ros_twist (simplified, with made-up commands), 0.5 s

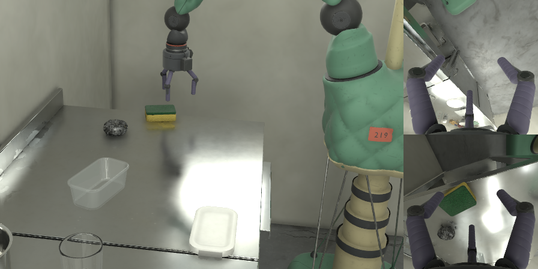R -6 -656 898, 0 0 -100, -27 96 0, 102. L 493 -48 1142, 0 0 -100, 0 100 0, 102. Camera 1678 -404 1557, -90 -9 -42, -12 99 4

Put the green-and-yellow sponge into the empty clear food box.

right_twist: {linear: {x: 0.000, y: 0.000, z: -0.084}, angular: {x: 0.00, y: 0.00, z: 0.00}}
right_gripper: {position: 0.102}
left_twist: {linear: {x: 0.000, y: 0.000, z: 0.000}, angular: {x: 0.00, y: 0.00, z: 0.00}}
left_gripper: {position: 0.102}
